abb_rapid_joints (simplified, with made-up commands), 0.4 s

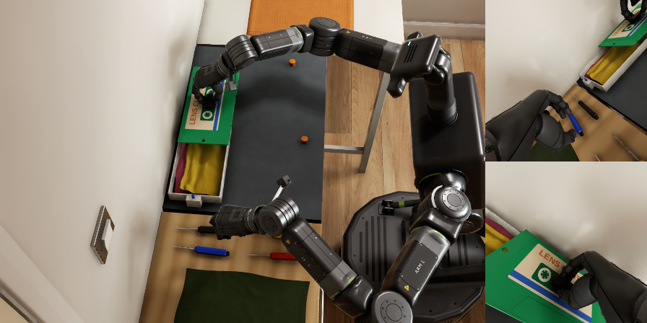R joints 106 24 -66 70 55 -84 41, 727 -142 86, -1 0 -100, 100 0 -1, 14, tips 15 31 124, 24 60 125, 6 61 126, -11 42 57, -22 41 52. L joints 119 65 -83 104 80 -67 27, 604 291 114, 11 -3 -99, -96 25 -11, 28, tips 15 -25 124, 23 -68 125, 6 -69 125, -10 -40 66, -21 -39 59. Torso joints 102. Base. Camera 463 919 1399, 9 -54 -84, -99 -11 -4
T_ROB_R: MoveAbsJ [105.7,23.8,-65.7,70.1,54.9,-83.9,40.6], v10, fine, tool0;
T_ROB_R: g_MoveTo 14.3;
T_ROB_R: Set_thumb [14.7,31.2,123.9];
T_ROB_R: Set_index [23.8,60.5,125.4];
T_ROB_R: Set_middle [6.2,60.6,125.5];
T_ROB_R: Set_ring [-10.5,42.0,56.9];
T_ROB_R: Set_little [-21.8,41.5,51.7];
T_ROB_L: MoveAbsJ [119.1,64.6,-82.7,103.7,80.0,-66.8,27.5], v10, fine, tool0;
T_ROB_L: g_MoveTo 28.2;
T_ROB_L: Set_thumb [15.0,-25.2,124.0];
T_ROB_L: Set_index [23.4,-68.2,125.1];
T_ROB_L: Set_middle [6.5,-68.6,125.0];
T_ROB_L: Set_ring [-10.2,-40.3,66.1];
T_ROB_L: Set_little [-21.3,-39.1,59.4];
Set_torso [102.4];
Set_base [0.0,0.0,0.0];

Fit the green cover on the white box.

T_ROB_R: MoveAbsJ [108.6,10.3,-69.0,59.2,52.9,-82.6,44.8], v300, fine, tool0;
T_ROB_R: g_MoveTo 0.2;
T_ROB_R: Set_thumb [15.8,38.3,121.9];
T_ROB_R: Set_index [23.3,57.4,124.4];
T_ROB_R: Set_middle [6.0,57.2,124.2];
T_ROB_R: Set_ring [-10.7,42.2,56.7];
T_ROB_R: Set_little [-21.4,41.5,51.7];
T_ROB_L: MoveAbsJ [119.3,64.6,-82.6,103.7,80.1,-66.9,27.5], v10, fine, tool0;
T_ROB_L: g_MoveTo 28.1;
T_ROB_L: Set_thumb [15.2,-25.0,124.0];
T_ROB_L: Set_middle [6.4,-68.7,124.9];
T_ROB_L: Set_ring [-10.3,-40.5,65.6];
T_ROB_L: Set_little [-21.0,-39.0,59.3];
Set_torso [101.5];
Set_base [0.0,-0.1,0.0];
